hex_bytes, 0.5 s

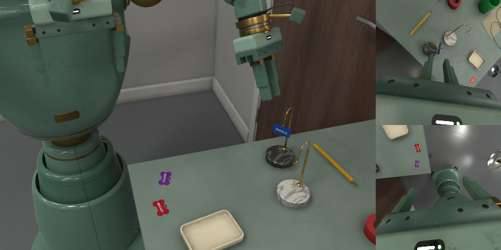R -172 301 544, 0 100 0, -92 0 -38, 110. L 164 409 646, 27 87 -41, -63 -16 -76, 24. Camera 570, 0 61 80, 100 0 0

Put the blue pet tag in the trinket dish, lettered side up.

80080080080080080000080E81D9017D786A75EC79
